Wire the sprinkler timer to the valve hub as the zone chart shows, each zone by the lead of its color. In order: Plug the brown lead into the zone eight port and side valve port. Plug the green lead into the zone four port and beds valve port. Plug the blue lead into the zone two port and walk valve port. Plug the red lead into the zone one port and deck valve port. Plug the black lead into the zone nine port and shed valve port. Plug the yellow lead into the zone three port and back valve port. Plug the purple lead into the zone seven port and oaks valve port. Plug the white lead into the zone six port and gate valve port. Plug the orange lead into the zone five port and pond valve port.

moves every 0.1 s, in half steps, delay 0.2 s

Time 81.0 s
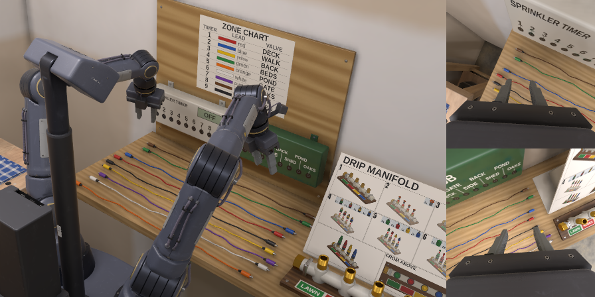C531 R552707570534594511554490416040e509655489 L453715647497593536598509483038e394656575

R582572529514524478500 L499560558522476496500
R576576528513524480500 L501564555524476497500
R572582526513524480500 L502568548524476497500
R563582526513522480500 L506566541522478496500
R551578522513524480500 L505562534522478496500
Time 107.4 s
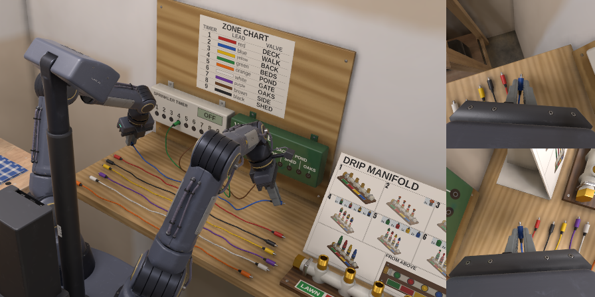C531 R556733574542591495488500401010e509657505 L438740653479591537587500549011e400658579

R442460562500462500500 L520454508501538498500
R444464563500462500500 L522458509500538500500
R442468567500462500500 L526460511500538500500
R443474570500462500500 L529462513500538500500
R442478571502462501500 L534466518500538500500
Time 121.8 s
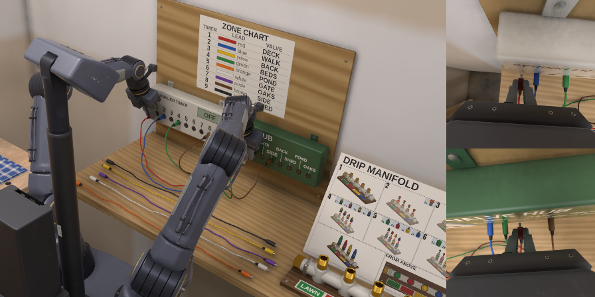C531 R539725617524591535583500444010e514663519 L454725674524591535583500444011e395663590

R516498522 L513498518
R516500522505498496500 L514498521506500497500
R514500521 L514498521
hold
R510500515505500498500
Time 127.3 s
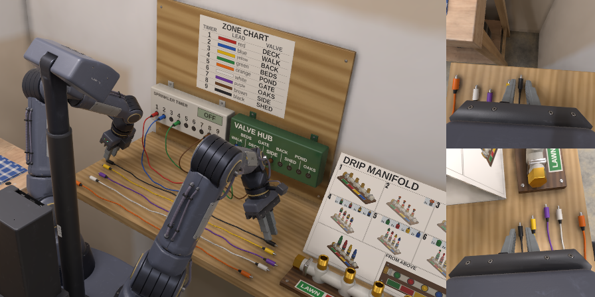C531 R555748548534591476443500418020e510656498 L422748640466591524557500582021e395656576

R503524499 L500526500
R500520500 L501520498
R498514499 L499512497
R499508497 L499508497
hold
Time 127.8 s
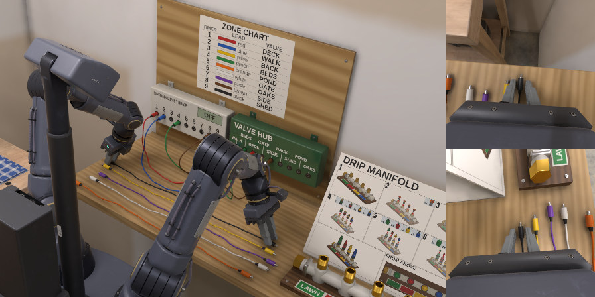C531 R555754548534591476443500418020e511657501 L422754640465590524556500583021e397657578

hold
R498498499500500500480 L498500499500500500480
hold
hold
hold
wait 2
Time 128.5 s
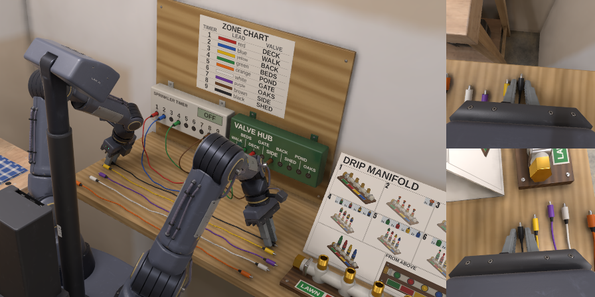C531 R555754548534591476443500418011e511657502 L422755640465591524556500583011e398657578

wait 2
R498492499500492500500 L499488497500508500500
R498482499500484500500 L505474494500516500500
R499466502501474498500 L517454489500524500500
R500454509501466498500 L532436485500532500500
R501446516500464500500 L550428483500536500500
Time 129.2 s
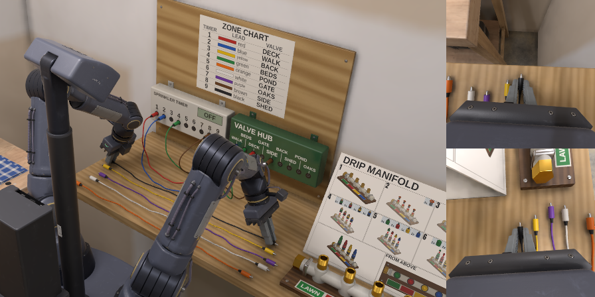C531 R555752548536591479450500413010e510656497 L423751639467591527563500578011e394656575

R503444524500464500500 L563432483500538500500
R505446534500462500500 L575440485500538500500
R505450539500462500500 L582446486500538500500
R505454543500462500500 L585452488500538500500
R504456547500462500500 L587454489500538500500
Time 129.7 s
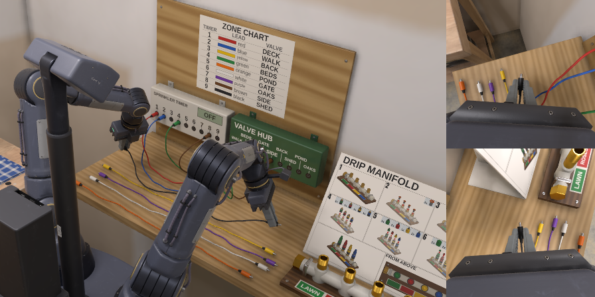C531 R556739554541591491480500402010e509655490 L437735635477591536584500554011e391655571

R506458553501460498500 L591460489500538500500
R508464554501460498500 L593466490501538498500
R509468557500462500500 L597470492501538498500
R508472558500462500500 L598474495500538500500
R510478559500462500500 L597480496500538500500
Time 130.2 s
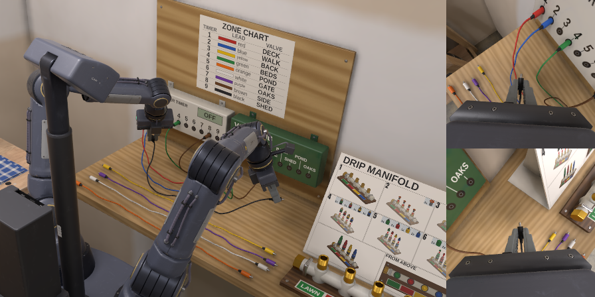C531 R558727569541591508520500402010e510655493 L465722632492591542598500518011e401655573

R511482560501460498500 L598484497501538498500
R511486560501460498500 L598492499501538498500
R511492556502462501500 L592500501500536500500e550524529
R513500552500462500500 L583508505500538500500
R512506542500462500500 L565516509501538498500
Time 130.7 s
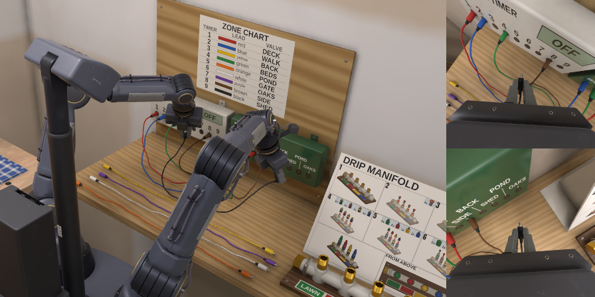C531 R561722586536591522554500416010e514657501 L492719632507591542598501482011e416660579

R508508531501462498500 L549520510501538498500
R506508523503464499500 L534522509501536498500
R503506515500472500500 L517516507501528498500
R501504507500480500500 L507510504500518500500
R498502504 L502504501498508499500
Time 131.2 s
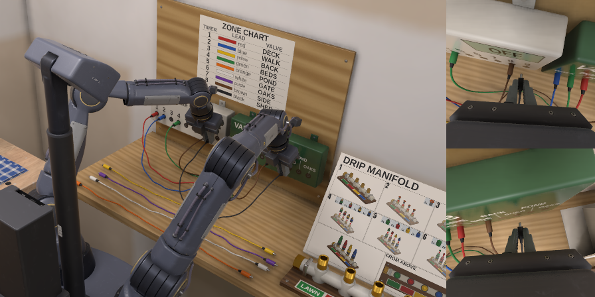C531 R564724595527591533578500437010e518660504 L506723634520591538588501452011e421664584

hold
L498498499500500500500
hold
L497500501
R501498503 L500500504
R505498507 L503498508500502500500
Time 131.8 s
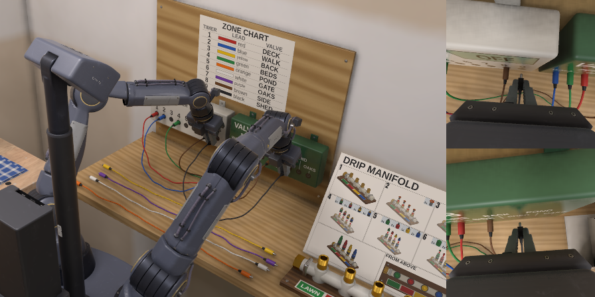C531 R565725597524591535583500444010e520661504 L508725635523591535583500445011e421665586

R508498511 L505498512
R507496513 L507500513
R508498515501498498500 L509500514503500499500
R510498516504498497500 L510498516504500497500
R511498517505500496500 L511498522505500496500
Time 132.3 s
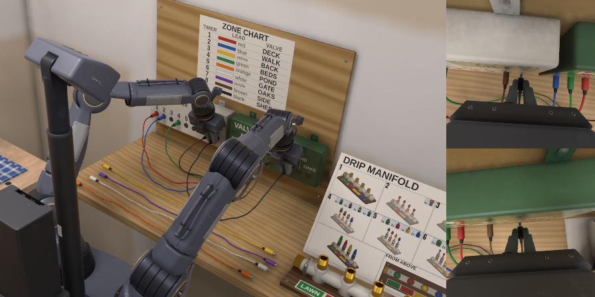C531 R566725599523591535583500444010e521663508 L509725637523591535583500444011e423667587

R512498520 L513498523
R510498516504500497500 L511498522
hold
R510498515506500497500 L508500515506500497500
hold
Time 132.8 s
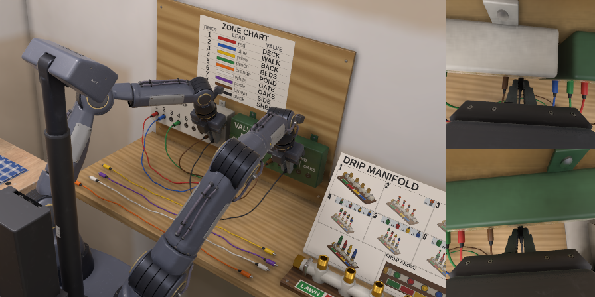C531 R567725601524591535583499445010e522664510 L510725639523591535583500444011e425668588

hold
R503498504504500497500 L502500505501500498500
R497498496500500500500 L496500498500500500500
R497498494 L496500495500500500500
hold
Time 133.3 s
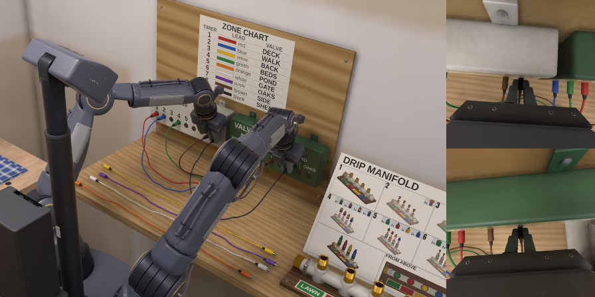C531 R567725601524591535583500445010e522663509 L510725639523591535583501444011e424667588

hold
R497500496500500500510 L496500498500500500510
hold
hold
hold
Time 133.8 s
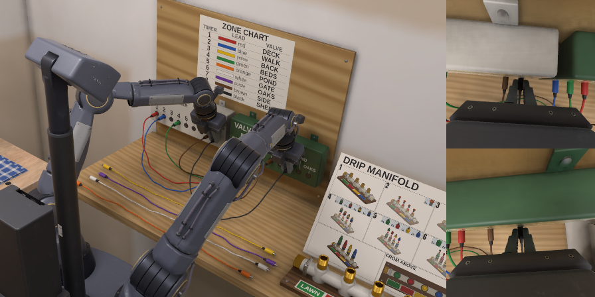C531 R567725601524590536583500445010e521663508 L510725639524590536583500444011e424667588

hold
hold
R496496498500502500500 L496496498500498500500
R495492493500508500500 L492490494500492500500
R492486485500514500500 L481480488500486500500
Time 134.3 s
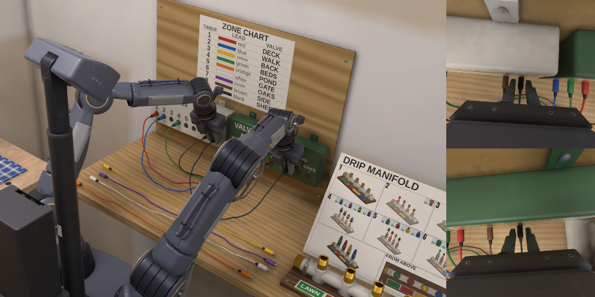C531 R567725600523591535583500444020e521663508 L510725638523591536583501444021e424667588

R487480468500524500500 L457470482500476500500
R481476454500534500500 L432466478500468500500
R480478440500538500500 L412470479500464500500
R479486433500538500500 L400478484500462500500
R479496428500538500500 L395488486500462500500
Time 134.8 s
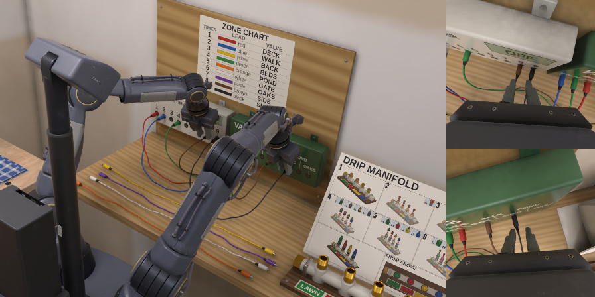C531 R564720590531591528567500425020e515658501 L496718634514591540594500466021e415661581

R481502429500538500500 L396494488500462500500
R482508427500538500500 L395500490500462500500
R483514428500538500500 L396506491500462500500
R483518430499538502500 L395510493500462500500
R484522431499538502500 L395516494499462502500
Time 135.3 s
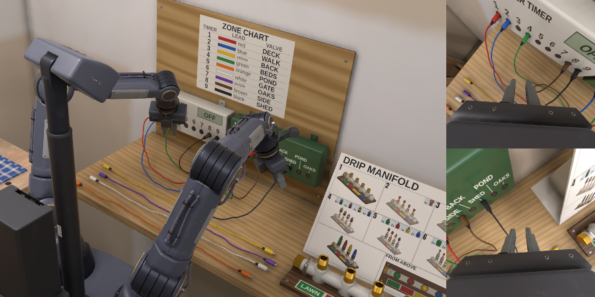C531 R559721572539590517539500408020e510655491 L470717632501590543600500498021e401655574

R484526431498538499500 L395522494499462502500
R484530431498538499500 L396528495500462500500
R487536434500538500500 L403536496500462500500
R490542438500538500500 L406544498500462500500
R491548443499540502500 L414554500500462500500
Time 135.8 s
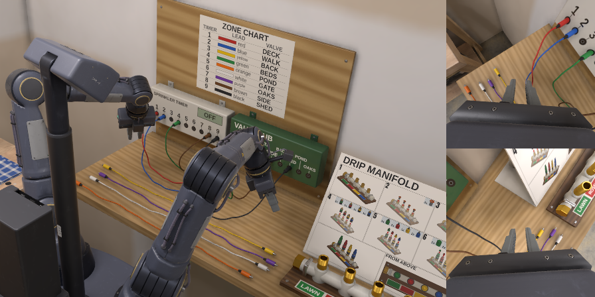C531 R555728554543590501504500400020e507654482 L442723631486590540594499534021e386654567

R494548452500540500500 L427560502499464502500
R496548464500538500500 L444562503499464502500
R497546471500538500500 L461560502500462500500
R497538480500538500500 L477552501500462500500
R498528487500536500500 L488542501500464500500
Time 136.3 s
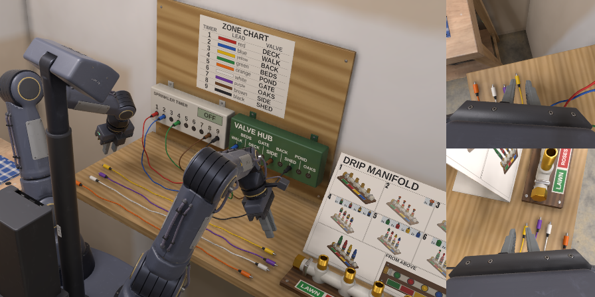C531 R554742541540590486467500405020e508654482 L423739631472590532576500565021e383654567

R499518493502528501500 L494528499500472500500
R498510495502518501500 L496516498500482500500
R499504497500508500500
L498500499501498498500
hold
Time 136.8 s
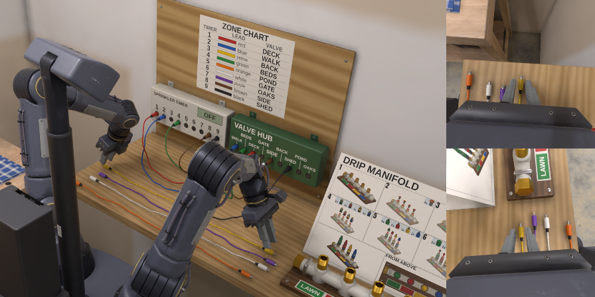C531 R553748539535591476444500417020e509655489 L420748632465590524557500582021e390655573

R499498497500500500500 L498498499500500500500
R499500497 L501500498
R498512499 L503512499
R496522498500502500500 L505522498
R498526499 L503524499
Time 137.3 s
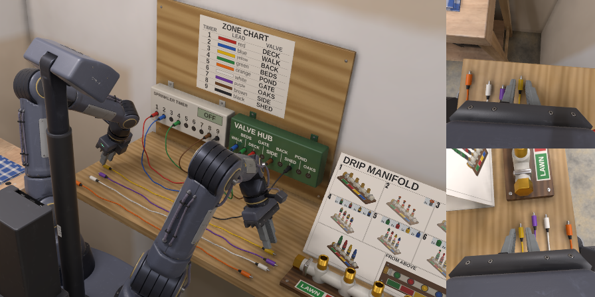C531 R554748539535590476444500417020e510655490 L420749632465591524557500582021e390655573

R498522499 L499522497
R498514499502500501500 L499516497
R499506497 L499508497
R499502497
hold
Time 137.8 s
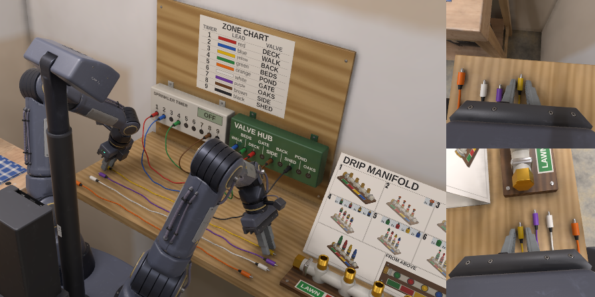C531 R553754539534591476443500418020e511655493 L421754632465591524557500582021e394656575

R498500499
R498500499500500500479 L501500498500502500479
hold
L501500498500500500500
hold
hold
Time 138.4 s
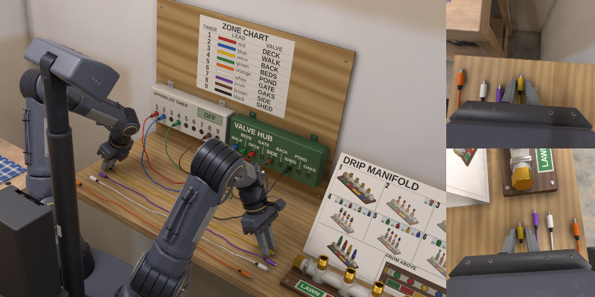C531 R553754539534591476443500418012e511655493 L421755632465590524557500582012e394656575

hold
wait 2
R498490499500494500500 L498492499500506500500
R496478503500486500500 L499480497500514500500
R495462509501474498500 L504464500500526500500
R493450517501466498500 L512450504500534500500
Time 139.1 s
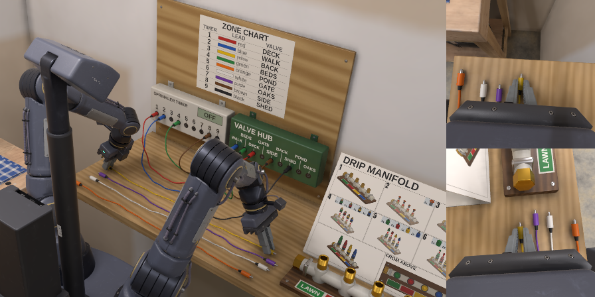C531 R553753539535591477446500416010e511655492 L421754632466590525560500580011e393656575

R493442530500462500500 L520444508500536500500
R497442541500462500500 L527442514500536500500
R498444551500462500500 L536444521500538500500
R498450555500462500500 L540448523500538500500
R498456560500462500500 L543454525500538500500
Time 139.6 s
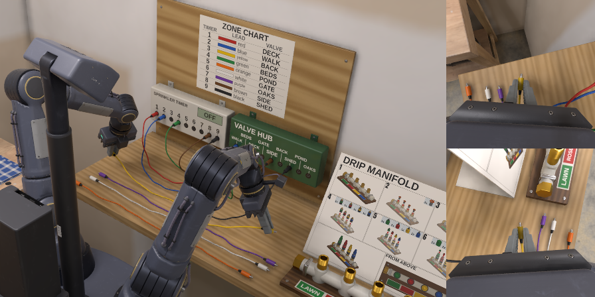C531 R552739547541591490476500403010e508654484 L427740634476591535582500557011e386654569

R501458564501460498500 L549456528500538500500
R501462566501460498500 L550462530500538500500
R502466569500462500500 L551466531501538498500
R502472569500462500500 L550470533501538498500
R505476568500462500500 L552474534500538500500
